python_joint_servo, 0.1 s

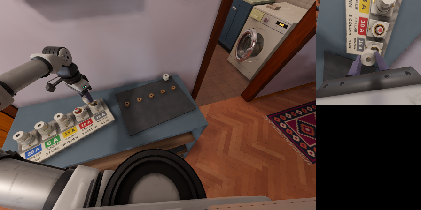R joints -85 110 101 97 71 78 -154, 661 318 946, -1 0 -100, 57 82 -1, 39. Torso joints 639. Base. Camera 244 -5 1422, 60 -4 -80, -6 -100 0
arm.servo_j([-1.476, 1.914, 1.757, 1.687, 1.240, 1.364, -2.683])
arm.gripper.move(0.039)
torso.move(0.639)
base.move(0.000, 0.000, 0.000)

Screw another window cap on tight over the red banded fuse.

arm.servo_j([-1.508, 1.904, 1.781, 1.598, 1.232, 1.370, -2.759])
arm.gripper.move(0.030)
